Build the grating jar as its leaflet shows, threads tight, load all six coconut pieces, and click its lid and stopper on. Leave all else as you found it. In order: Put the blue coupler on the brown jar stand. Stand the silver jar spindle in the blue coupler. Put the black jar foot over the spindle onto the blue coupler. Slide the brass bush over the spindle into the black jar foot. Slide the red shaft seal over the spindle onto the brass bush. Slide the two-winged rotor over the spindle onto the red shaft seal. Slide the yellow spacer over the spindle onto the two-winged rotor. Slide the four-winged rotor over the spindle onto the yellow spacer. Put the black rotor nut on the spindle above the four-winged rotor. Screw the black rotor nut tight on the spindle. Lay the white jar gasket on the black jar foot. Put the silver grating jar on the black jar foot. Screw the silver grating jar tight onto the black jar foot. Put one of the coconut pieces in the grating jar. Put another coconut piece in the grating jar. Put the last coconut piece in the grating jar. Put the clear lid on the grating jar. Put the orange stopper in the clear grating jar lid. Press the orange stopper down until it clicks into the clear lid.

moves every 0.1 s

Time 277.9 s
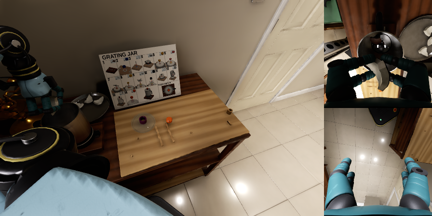C549 R607535258500600500453500588112t519434631i519566631m481566631r481434631e611517191 L409587325498599490476509597008t519512609i519488609m481488609r481511609e390533257 E533549

L500521496t500510503i500489503m500489503r500511503
L500524496t500515503i500485503m500485503r500515503
L500524496i500487503m500487503r500513503
L501522496i500492501r500509501
L500515497t500503500
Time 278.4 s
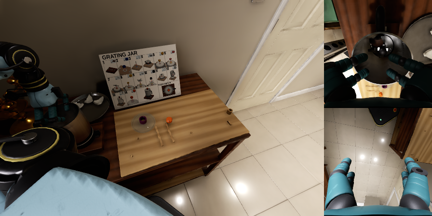C549 R607535258500600500453500588112t519434631i519566631m481566631r481434631e611517191 L409596324498599490476509597038t519527612i519473612m481473612r481527612e390534256 E533549

hold
L500503499
hold
hold
L500500499
L500492499
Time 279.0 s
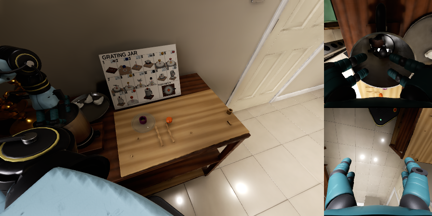C549 R607535258500600500453500588112t519434631i519566631m481566631r481434631e611517191 L409597324498599490476509597040t519528612i519472612m481472613r481528612e390534256 E533549

L500477499e500501498
L497467512501503500500
L491465533501509499500
L485474556501515498500
L482489572501520498500
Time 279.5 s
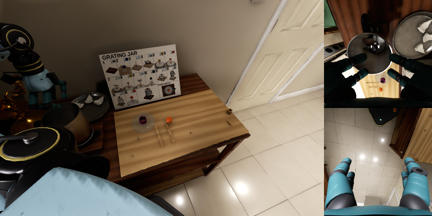C549 R607535258500600500453500588112t519434631i519566631m481566631r481434631e611517192 L406586335498600491486508599040t519528612i519472612m481472613r481528612e389534264 E533549

L482508579502523498500
L484526578503524498500
L488541573503525498500
L491554566504525499500
L494562561504526499500
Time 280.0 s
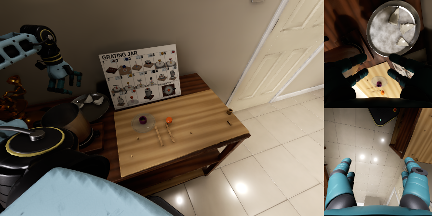C549 R607535258500600500452500588112t519434631i519566631m481566631r481434631e611517191 L401597363500600493516507598040t519528612i519472612m481472613r481528612e391541291 E533549

L497567557505528499500
L503569553505531499500
L510570548506535499500
L514567539506533500500
L513559526505526501500
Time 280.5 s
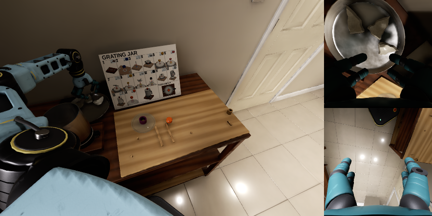C549 R607535258500600500452500588112t519434631i519566631m481566631r481434631e611517191 L403626385501600497559501581040t519528612i519472612m481472613r481528612e400553310 E533549

L509544514504517501500
L505525505
L502511501
hold
hold
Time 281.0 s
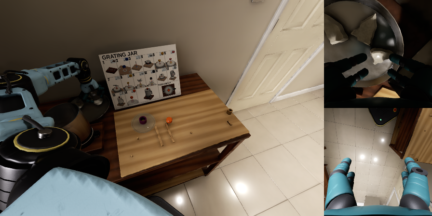C549 R607535258500600500453500588112t519434631i519566631m481566631r481434631e611517191 L405635388500600500568500574040t519528612i519472612m481472613r481528612e404558314 E533549

hold
L501506500500498500500
L501512501500496500500
L501519501500495500500
L500522501
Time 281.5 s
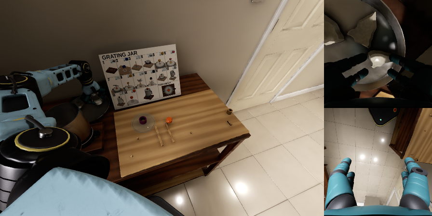C549 R607535258500600500452500588112t519434631i519566631m481566631r481434631e611517191 L405640388500600500565500576040t519528612i519472612m481472613r481528612e405560316 E533549

L500521500
L500517499
hold
L500505499
hold
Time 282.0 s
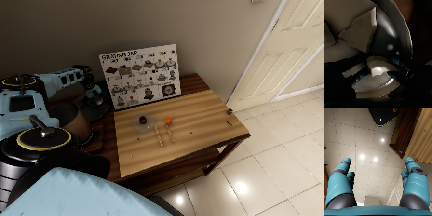C549 R607535258500600500453500588112t519434631i519566631m481566631r481434631e611517191 L405645389500600500564500577040t519528612i519472612m481472612r481528612e407562317 E533549

hold
hold
hold
Lt500491497i500509497m500509497r500491497
hold
L500501499t500492497i500509497m500509497r500491497
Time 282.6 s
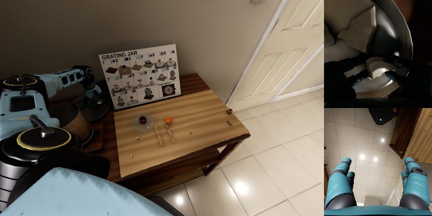C549 R607535258500600500453500588112t519434631i519566631m481566631r481434631e611517191 L405645389500600500564500577026t519520610i519479610m481479610r481521610e407563317 E533549

L500500499t500494499i500506499m500507499r500493499
L501500498t500495499i500506499m500506499r500494499
L501500498t500495500i500505500m500505500r500495500
Lt500496500i500505500m500505500r500495500
L500500499t500497498i500506496m500506496r500494496
